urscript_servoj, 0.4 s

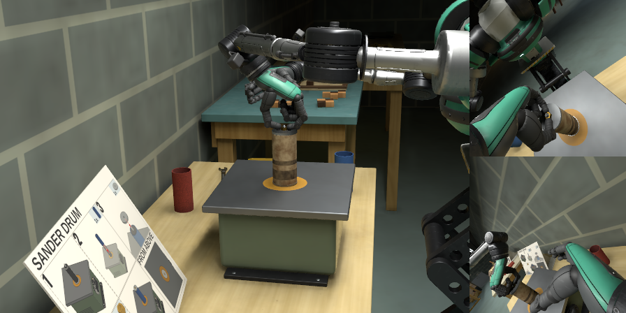R joints 33 55 -18 85 133 -64 9, 522 -228 337, -26 95 -18, 96 27 0, 96, tips 15 -12 123, 21 106 124, 4 106 125, -13 107 122, -28 104 102. L joints 100 7 -95 59 127 -110 -122, 453 4 286, -1 0 -100, 100 3 -1, 4, tips 17 -32 107, 18 -58 108, 7 -44 74, -10 -40 66, -21 -39 59. Torso joints 265. Base. Camera 237 1272 633, 24 -92 -30, -97 -24 -4
servoj([0.5834, 0.9524, -0.3209, 1.4809, 2.3214, -1.1171, 0.1537]) # right
rq_move(0) # right
set_thumb([0.015, -0.012, 0.123]) # right
set_index([0.021, 0.106, 0.124]) # right
set_middle([0.004, 0.106, 0.125]) # right
set_ring([-0.013, 0.107, 0.122]) # right
set_little([-0.028, 0.104, 0.102]) # right
servoj([1.7534, 0.1261, -1.6611, 1.0273, 2.2224, -1.9268, -2.1238]) # left
rq_move(244) # left
set_thumb([0.017, -0.032, 0.107]) # left
set_index([0.018, -0.058, 0.108]) # left
set_middle([0.007, -0.044, 0.074]) # left
set_ring([-0.010, -0.040, 0.066]) # left
set_little([-0.021, -0.039, 0.059]) # left
set_torso([0.265])
set_base([0.000, 0.000, 0.0000])

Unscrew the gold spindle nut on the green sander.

servoj([1.7517, 0.1428, -1.6569, 1.0450, 2.2291, -1.9021, -2.0833]) # left
rq_move(255) # left
set_thumb([0.018, -0.041, 0.102]) # left
set_index([0.020, -0.050, 0.103]) # left
set_middle([0.007, -0.044, 0.071]) # left
set_ring([-0.010, -0.040, 0.062]) # left
set_little([-0.021, -0.039, 0.056]) # left
